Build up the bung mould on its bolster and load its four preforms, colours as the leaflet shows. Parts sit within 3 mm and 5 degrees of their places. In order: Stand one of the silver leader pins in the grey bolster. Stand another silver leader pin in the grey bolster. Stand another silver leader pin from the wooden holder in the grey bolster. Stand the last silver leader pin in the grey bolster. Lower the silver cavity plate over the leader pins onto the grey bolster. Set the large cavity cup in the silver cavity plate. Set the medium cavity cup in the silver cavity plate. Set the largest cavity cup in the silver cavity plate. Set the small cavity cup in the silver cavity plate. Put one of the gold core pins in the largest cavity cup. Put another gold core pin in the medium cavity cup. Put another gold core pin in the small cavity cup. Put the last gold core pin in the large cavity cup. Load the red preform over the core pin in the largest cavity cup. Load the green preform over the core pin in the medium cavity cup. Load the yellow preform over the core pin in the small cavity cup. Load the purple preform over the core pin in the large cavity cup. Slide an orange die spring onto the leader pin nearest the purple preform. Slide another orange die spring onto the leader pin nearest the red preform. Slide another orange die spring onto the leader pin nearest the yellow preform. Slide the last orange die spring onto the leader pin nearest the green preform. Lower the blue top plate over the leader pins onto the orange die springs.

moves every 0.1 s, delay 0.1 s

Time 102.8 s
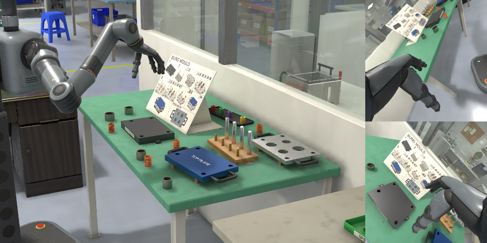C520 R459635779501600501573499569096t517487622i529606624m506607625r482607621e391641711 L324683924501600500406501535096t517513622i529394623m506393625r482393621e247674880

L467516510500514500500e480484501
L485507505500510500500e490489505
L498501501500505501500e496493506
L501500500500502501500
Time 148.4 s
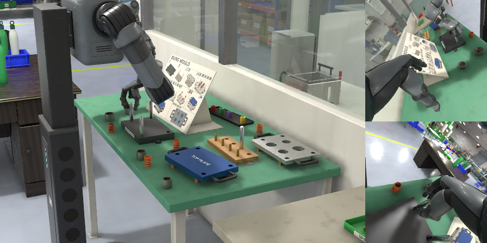C520 R438683821497600503415496553034t517522624i526572624m506572624r487540566e475637722 L444645912500600500436500577096t517513622i529394623m506393625r482393621e369609872

R505466497t500499500
R513468491500504500500
R526482482499511500500
R537494474499515500500
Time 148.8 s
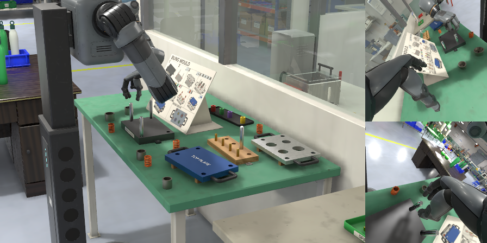C520 R442671819497600503417496556037t517520624i526573624m506573624r487540566e478635721 L444645912500600500436500577096t517513622i529394623m506393625r482393621e369608872

R543498470499517500500e499500457
R545499469499517500500
R545500469499517500500
R545500470499517500500
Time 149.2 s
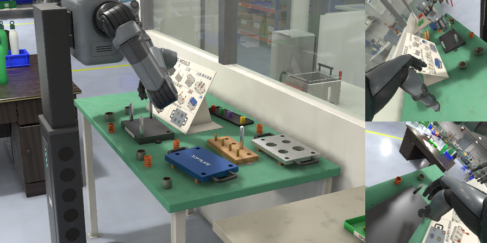C520 R461670806498600503434496575037t517520624i526573624m506573624r487540566e479635703 L444645912500600500436500577096t517513622i529394623m506393625r482393621e370608872

R545500470499517500500
R545500469499517499500
R545500469500517499500
R545500469500517500500e491491471
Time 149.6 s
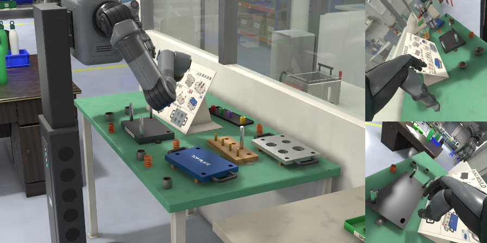C520 R481670793499600503455497589037t517520624i526573624m506573624r487540566e477631687 L444645912500600500436500577096t517513622i529394623m506393625r482393621e369609872

R545499469499516500500e491491475
R545499470499517499500
R545500470499517499500
R545500469499517500500
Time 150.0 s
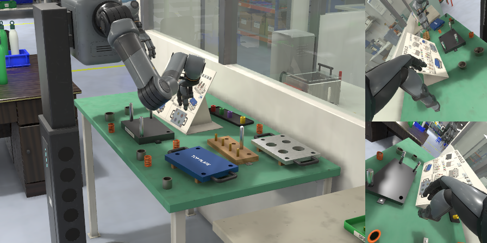C520 R500670780499600503479497598037t517520624i526573624m506573624r487540566e473627675 L444645912500600500436500577096t517513622i529394623m506393625r482393621e369608872

R545500469499517500500
R545500470499517500500
R545500470499517500500
R545499469499517500500
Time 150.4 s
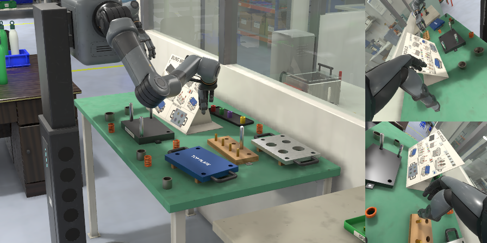C520 R520669767499600502505498600037t517520624i526573624m506573624r487540566e472623668 L444645912500600500436500577096t517513622i529394623m506393625r482393621e370608872

R545499469499517500500
R545499469499517499500
R545500470499517499500
R543501471499517500500
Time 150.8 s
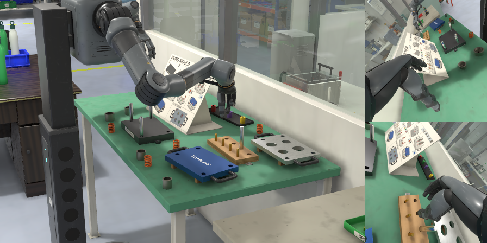C520 R540669753500600501530499595037t517520624i526573624m506573624r487540566e472620666 L444645912500600500436500577096t517513622i529394623m506393625r482393621e369608872

R539502474500516500500
R528505481500514500500
R513507491499510499500
R503506498499505499500
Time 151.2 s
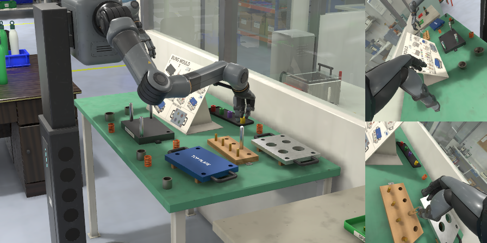C520 R554671744499600501550500586037t517520624i526573624m506573624r487540566e474620666 L444645912500600500436500577096t517513622i529394623m506393625r482393621e369608872

hold
R499501500
R499501500500500500500
hold
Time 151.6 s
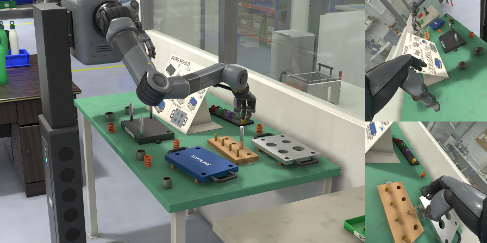C520 R554672743500600500552500585037t517520624i526573624m506573624r487540566e473621667 L444645912500600500436500577096t517513622i529394623m506393625r482393621e369608872

R500502500t500506500i500496500m500495500
R499505499
R499510498500500499500t500506500i500496500m500495500
R499516497t500505500i500496500m500495500
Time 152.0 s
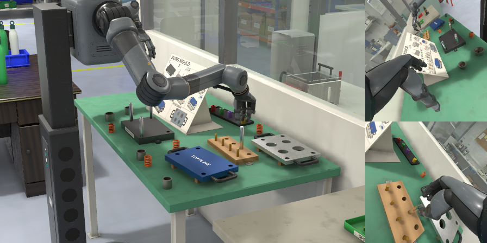C520 R554673743500600500553500585028t517525624i526570624m506569624r487540566e473621667 L444645912500600500436500577096t517513622i529394623m506393625r482393621e369608872

R499520498501500499500t500504500i500496500m500495500
R500521499t500504500i500496500m500495500
R500517500t500505500i500496500m500495500
R500511500t500505500i500496500m500495500
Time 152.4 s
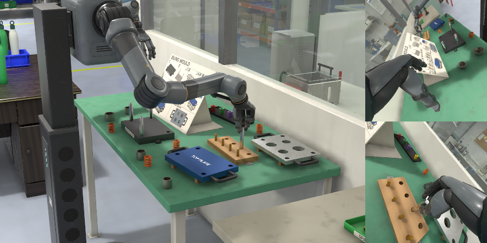C520 R554682742501600501553498585018t517530624i525565625m506563624r487540566e471623668 L444645912500600500436500577096t517513622i529394623m506393625r482393621e369608872

R500505500t500505500i500495500m500495500
R500502500t500505500i500495500m500495500
Rt500500499i500495500m500499500
Rt500505498i500498499m500498499
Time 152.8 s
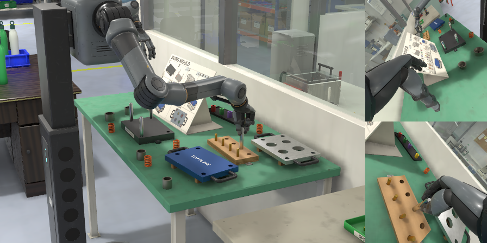C520 R554684743501600501553498585009t517534624i525560625m506559625r487540566e471624669 L444645912500600500436500577096t517513622i529394623m506393625r482393621e369608872

Rt501516495i500495498m500494497r500500498
Rt502521493i499493497m500491496r500500497
hold
Rt502517494i499491497r500500497
